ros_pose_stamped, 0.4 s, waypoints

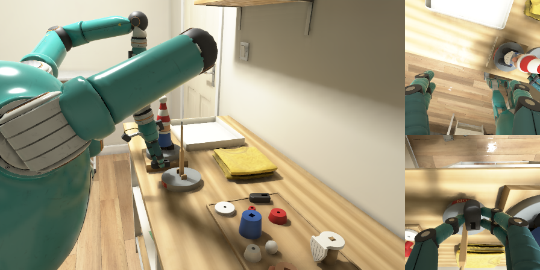R 379 78 76, 27 -6 -96, 17 99 -1, 23, tips 0 -20 144, 12 20 146, -12 20 146. L 432 376 262, 0 0 -100, 0 -100 0, 126, tips 0 75 145, 12 -74 147, -12 -74 147. Base. Camera 43 -727 499, 49 80 -35, 86 -51 3
right_pose: {position: {x: 0.3790, y: 0.0784, z: 0.0764}, orientation: {x: 0.084, y: 0.986, z: -0.017, w: 0.141}}
right_gripper: {position: 0.0229}
right_thumb: {thumb_x: 0.0000, thumb_y: -0.0201, thumb_z: 0.1443}
right_index: {index_x: 0.0115, index_y: 0.0200, index_z: 0.1459}
right_middle: {middle_x: -0.0115, middle_y: 0.0199, middle_z: 0.1462}
left_pose: {position: {x: 0.4319, y: 0.3761, z: 0.2615}, orientation: {x: -1.000, y: -0.001, z: -0.002, w: 0.000}}
left_gripper: {position: 0.1261}
left_thumb: {thumb_x: 0.0000, thumb_y: 0.0751, thumb_z: 0.1454}
left_index: {index_x: 0.0115, index_y: -0.0741, index_z: 0.1465}
left_middle: {middle_x: -0.0115, middle_y: -0.0741, middle_z: 0.1465}
base: {forward: 0.0000, left: 0.0000, turn_left: 0.000}

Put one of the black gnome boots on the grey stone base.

right_pose: {position: {x: 0.3964, y: 0.0776, z: 0.0674}, orientation: {x: 0.079, y: 0.987, z: -0.011, w: 0.140}}
right_gripper: {position: 0.0082}
right_thumb: {thumb_x: 0.0000, thumb_y: -0.0077, thumb_z: 0.1397}
right_index: {index_x: 0.0115, index_y: 0.0103, index_z: 0.1430}
right_middle: {middle_x: -0.0115, middle_y: 0.0098, middle_z: 0.1432}
left_pose: {position: {x: 0.4321, y: 0.3757, z: 0.2621}, orientation: {x: -1.000, y: -0.001, z: -0.002, w: 0.000}}
base: {forward: 0.0001, left: -0.0001, turn_left: 0.000}
